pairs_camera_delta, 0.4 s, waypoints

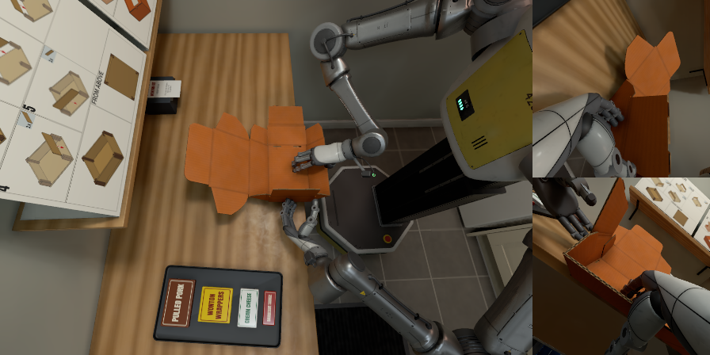R 161 -29 881, -27 33 90, -96 -8 -25, 97, tips 10 -3 135, 24 110 135, 5 112 133, -11 106 131. L 106 77 736, 22 -91 36, 73 -8 -67, 73, tips 11 -7 134, 25 -97 135, 6 -95 135, -11 -96 131. Base. Camera 814, 3 -34 -94

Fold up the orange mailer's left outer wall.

R: position x=-8 y=+1 z=+4 rotation rx=+0.0 ry=+9.2 rz=-3.7 grip=-6 thumb thumb_x=+0 thumb_y=+2 thumb_z=+0 index index_x=+0 index_y=-3 index_z=+1 middle middle_x=+1 middle_y=-4 middle_z=+2 ring ring_x=+0 ring_y=-2 ring_z=+0 | L: position x=-81 y=+6 z=+17 rotation rx=-10.2 ry=-4.3 rz=-1.6 grip=+11 thumb thumb_x=-1 thumb_y=+6 thumb_z=+0 index index_x=+0 index_y=-8 index_z=+0 middle middle_x=+0 middle_y=-6 middle_z=+0 ring ring_x=+0 ring_y=-6 ring_z=+0 | base forward=+0 left=+0 turn_left=+0.0
